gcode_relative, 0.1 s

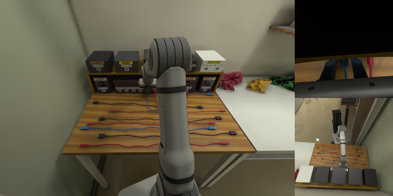R 657 -138 819, 36 -13 -93, -34 -94 0, 28. Base. Head -21 41. Camera 2 119 1359, 70 -27 -66, -36 -93 0

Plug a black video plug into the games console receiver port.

G91 G1 X-2.5 Y1.1 Z8.7
